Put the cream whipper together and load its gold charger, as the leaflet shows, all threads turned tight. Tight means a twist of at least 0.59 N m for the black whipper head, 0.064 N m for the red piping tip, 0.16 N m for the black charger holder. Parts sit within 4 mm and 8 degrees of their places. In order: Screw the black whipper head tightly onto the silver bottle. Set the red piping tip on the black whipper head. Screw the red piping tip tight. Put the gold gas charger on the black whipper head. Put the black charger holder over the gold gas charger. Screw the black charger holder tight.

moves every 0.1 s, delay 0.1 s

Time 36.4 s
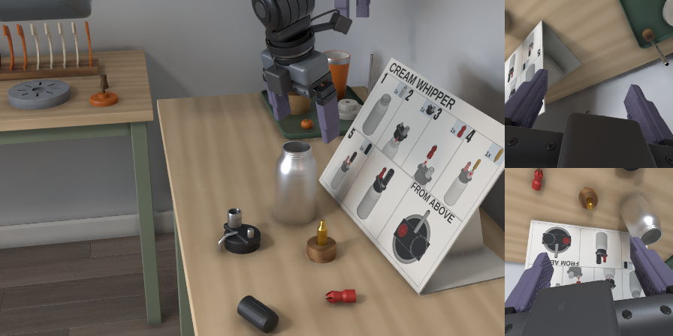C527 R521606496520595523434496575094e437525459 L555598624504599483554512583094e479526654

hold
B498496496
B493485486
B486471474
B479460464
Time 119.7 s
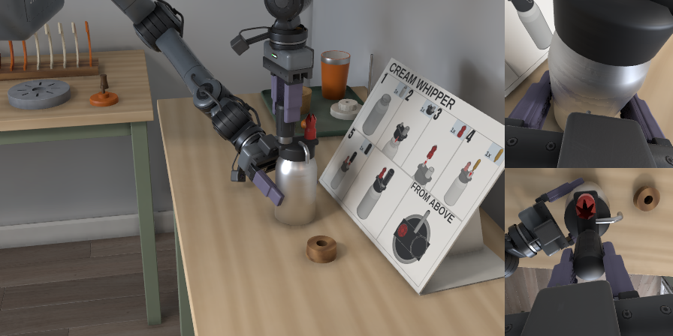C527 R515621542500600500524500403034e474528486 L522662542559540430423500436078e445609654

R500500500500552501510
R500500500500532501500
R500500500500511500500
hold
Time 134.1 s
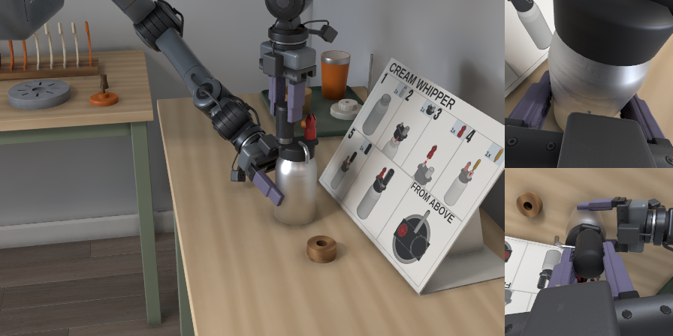C527 R515621542500600500450500587034e474527486 L522662542559540430423500436078e445609654

R500499499500558500500e499498499
R500499500499558500500e500498502
R500499500499558500500e501502502
R500499500499557500500e500499501
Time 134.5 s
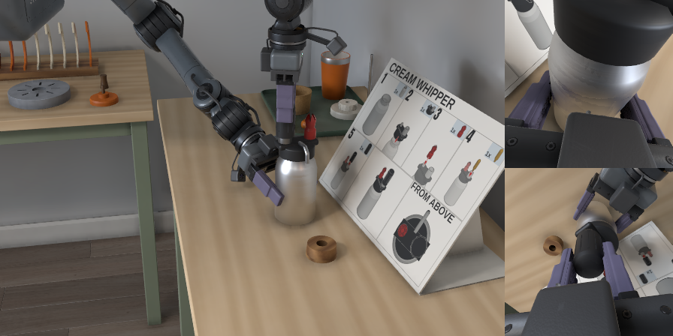C527 R515621542500600500536500593034e474527486 L522662542559540430423500436078e445610654

R500499499499557500500e500498502
R500499500499558500500e500499501
R500499500500558500500e500500500
R500499500500558500500e500498502
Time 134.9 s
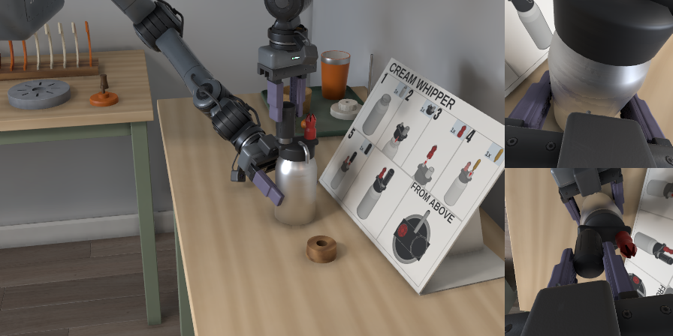C527 R515621542500600500595500532034e474527486 L522662542559540430423500436078e445609654

R500499500500558500500e500500501
R500499500500558500500e500499501
R500499500500558500500e500501499
R500499500500558500500e500499501
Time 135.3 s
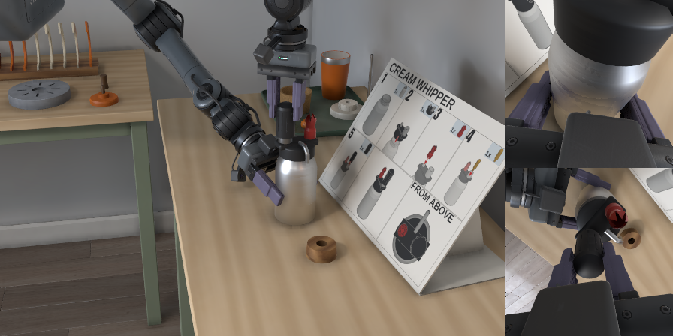C527 R515621542500600500585500447034e474527486 L522662542559540430423500436078e445610654

R500499500500558501500
R500499500500558500500e501507497
R500499500500556500500e500500500
R500499499500545500500
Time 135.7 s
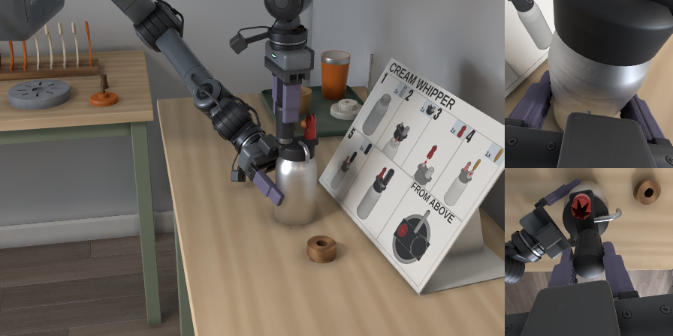C527 R515621542500600500514500401034e474528485 L522662542559540430423500436078e445610654

R500499499500531500500
R501499499500517500500
hold
R501499500
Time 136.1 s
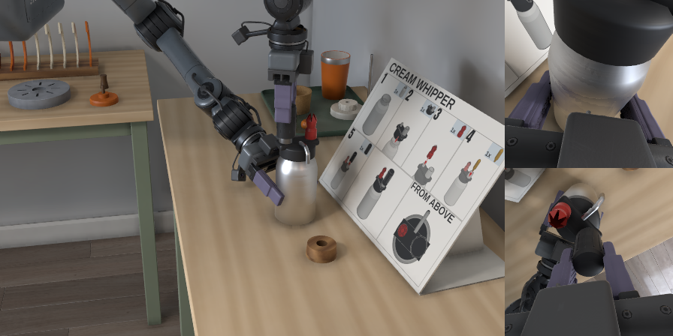C527 R515621542500600500475500403034e474530485 L522662542558541430423500436078e445609654

hold
hold
R501499500500503500500e502510500
R501499500500505500500e502517496
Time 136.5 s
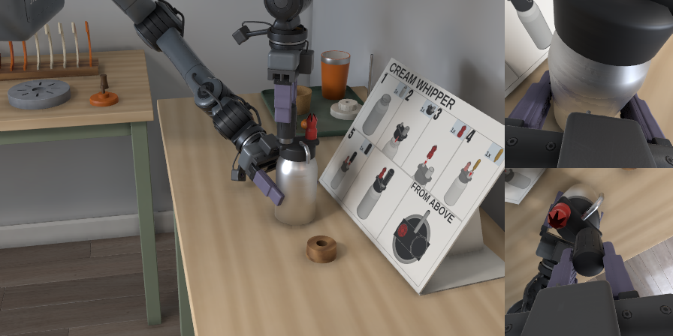C527 R515621542500600500475500403034e474532485 L522662542558541430423500436078e445609654

Re501511497
hold
hold
R501499500500503500500e501510499
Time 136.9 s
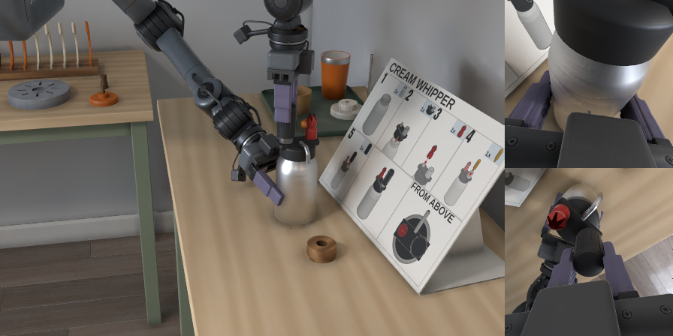C527 R515621542499600500472500404034e475534484 L522662542558541430423500436078e445609654

R501499500500504500500e501516497
R501500499500503500500e501513500
hold
hold
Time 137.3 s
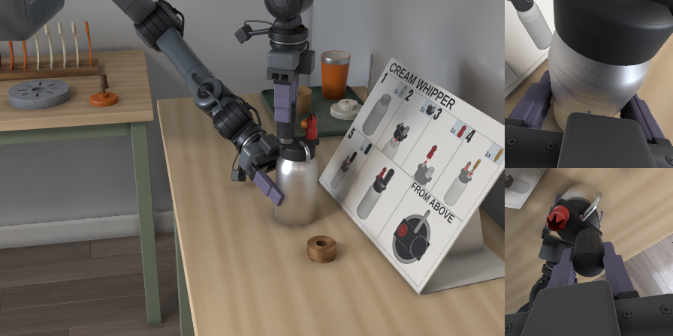C527 R515621542499600500469500405034e475540483 L522662542558541430423499436078e445609653

hold
L500500501500496499500
L500500502500493499500
L500500502500494500500
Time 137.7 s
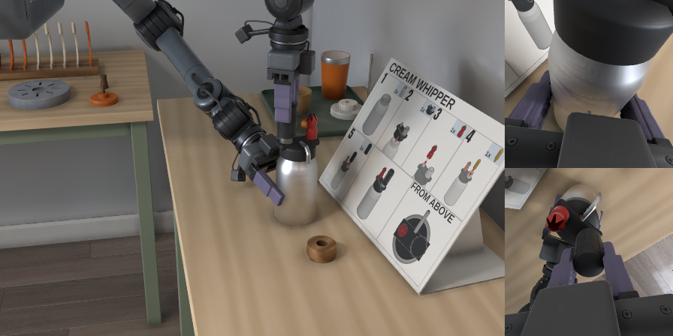C527 R515621542499600500469500405034e475540483 L522662542561540431425500434078e444610653

hold
hold
R500500500500501500500 L500500502
R501500500
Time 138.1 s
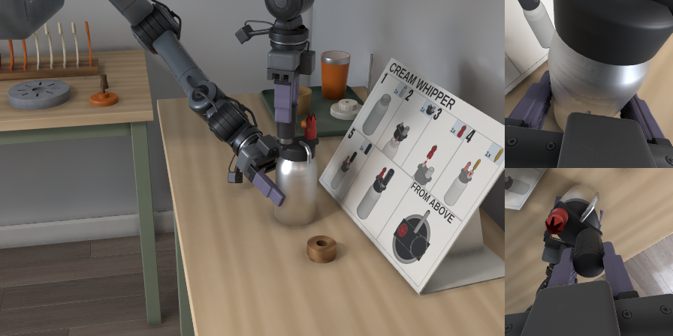C527 R515621542499600500469500405034e475540483 L522662542563540433427499432078e443611653

hold
R501500500500501500500
hold
hold
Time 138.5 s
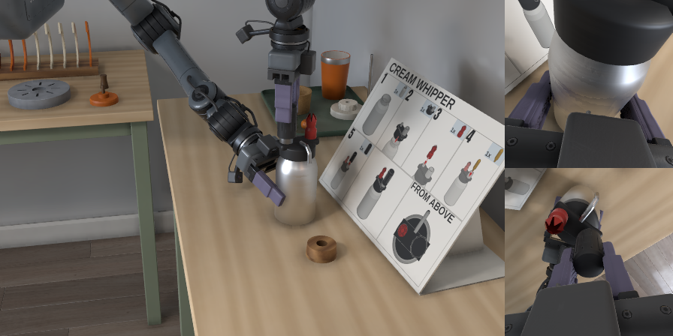C527 R515621542499600500468500405034e475540483 L522662542562540433427499431078e443610653

R500500500500501500510
hold
hold
R500500501
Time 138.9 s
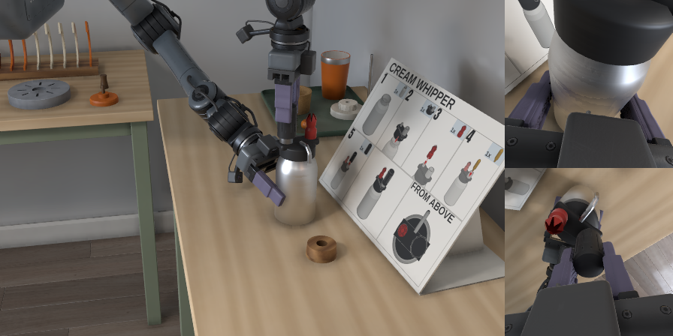C527 R516621541499600500468500405044e475540483 L522662542563540433427500431078e443611653

hold
hold
hold
hold
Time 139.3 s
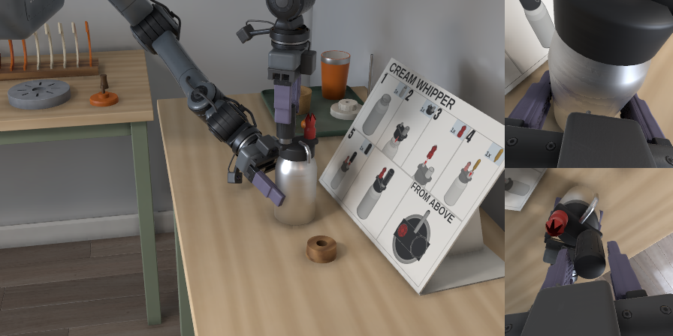C527 R516621542499600500467500405044e475540483 L522662543563540433428500431078e443611653

hold
R500501501
hold
hold
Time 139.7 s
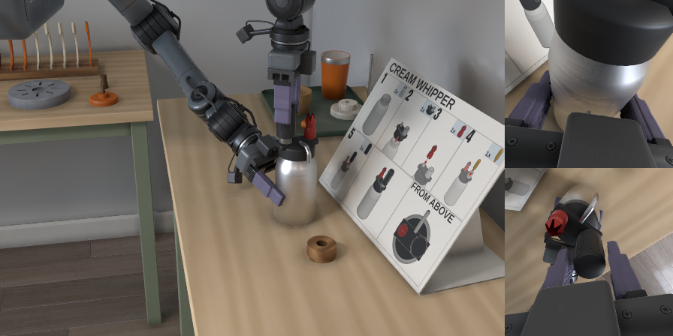C527 R515621542499600500467500405044e475540484 L522662543563540433428500431078e443611653

hold
L500500501501499500516
hold
hold
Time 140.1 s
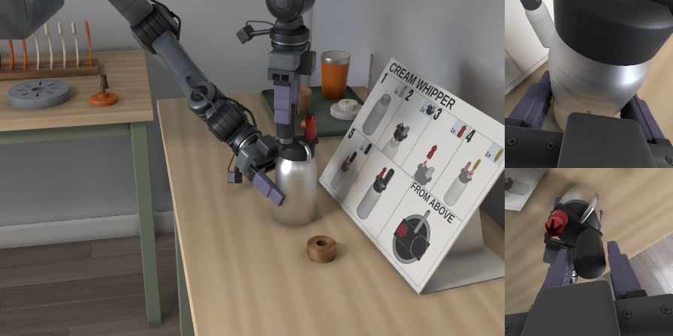C527 R515621542499600500467500405044e475540484 L522662543564540434428500431078e443611653

hold
hold
hold
R500498500500498500500 L499499501
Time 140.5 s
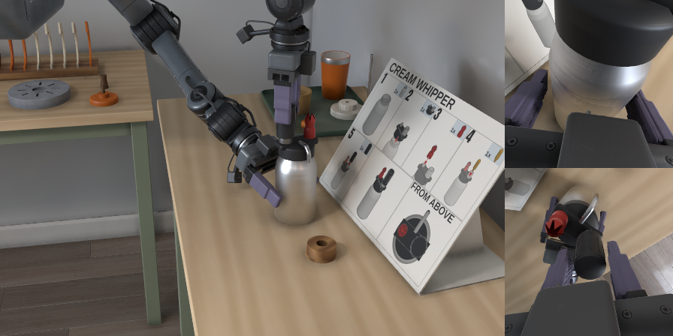C527 R516621542499600500467500405044e475540484 L522662543564540434428500430094e443611653

R500490500500489499500e498483499 L495497505
R499480500500478497540e495467497 L490494510
R496474497501468491540e488453486 L484490516
R491473495502463483540e480454469 L480486520
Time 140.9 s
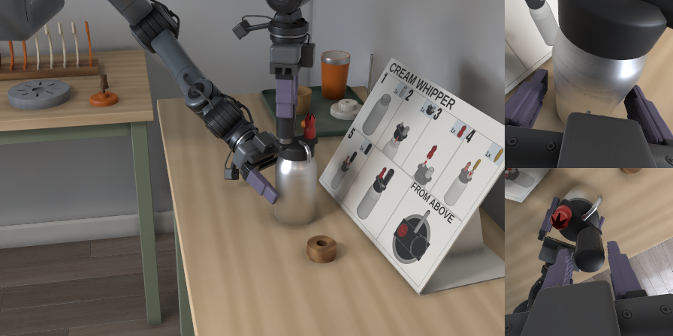C527 R515615542503600501491501400044e473527481 L519660546564541434428500430094e440610659

R484474494502468474540e475473453 L478483522
R480476495504478469540e474492449 L479481522
R483480497504487474531 L482482519
R487486498504494482500 L486486514
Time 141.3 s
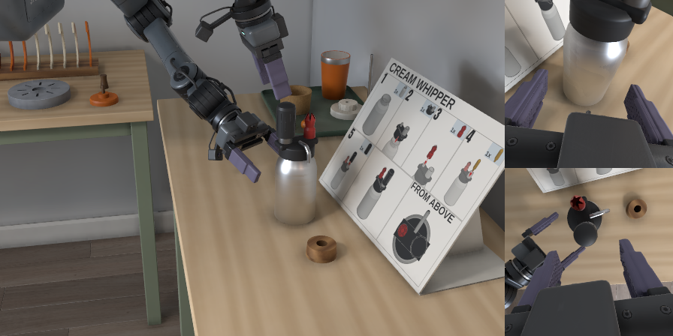C527 R508604539539591512532499405085e462519462 L510652556564541435428500430094e435606671

R493493499502498491500 L494492507
hold
hold
L500500500
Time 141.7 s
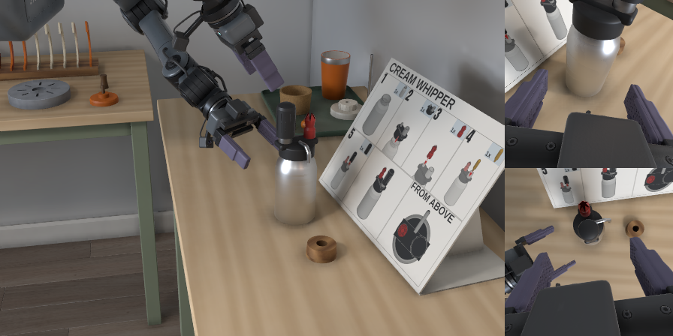C527 R506601539550585516535497407094e460519459 L507649559564541434428500430094e434605674

hold
hold
hold
hold
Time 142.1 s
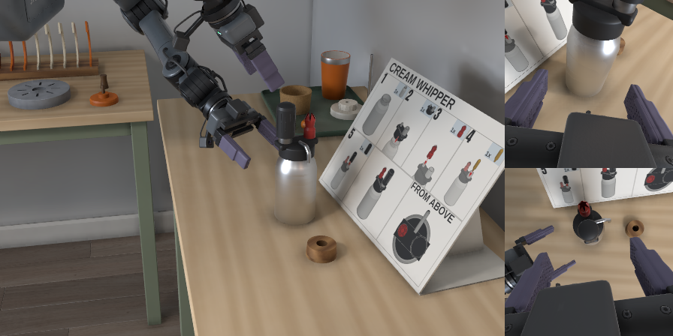C527 R506601539549586516535497406094e460519459 L507649559564541434428500430094e434605674

hold
hold
hold
hold
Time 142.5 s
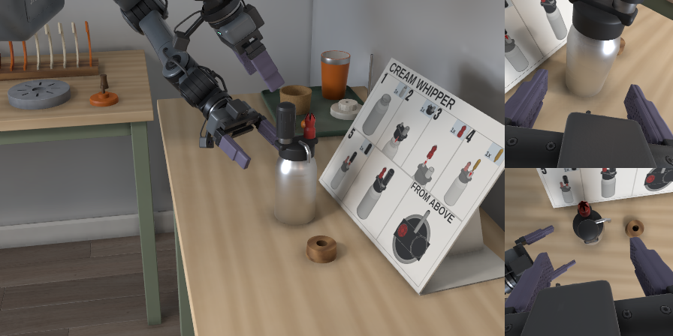C527 R506602539549586516535497406094e460519459 L507649559564541434428500430094e434605674

hold
hold
hold
hold
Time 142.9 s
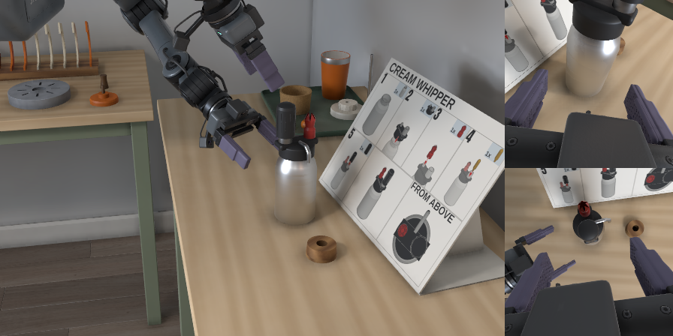C527 R506602539549586516535497406094e460519459 L507649559564541434428500430094e434605674

done
